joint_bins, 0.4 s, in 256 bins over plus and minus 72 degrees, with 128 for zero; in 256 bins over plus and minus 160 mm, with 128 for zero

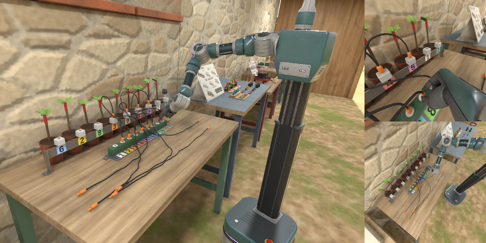R joints 64 70 -112 86 -141 81 18, 393 -586 83, 41 -48 -78, -77 -64 0, 0, tips 8 37 124, 16 58 126, 6 45 63, -10 43 56, -22 41 51. Torso joints 830. Base. Camera 1205 360 558, -68 -63 -37, -70 72 6

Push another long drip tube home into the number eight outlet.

127 126 128 124 128 126 127 0 128 128 128 128 128 128 128 128 128 128 128 128 128 128 128 128 128 128 128
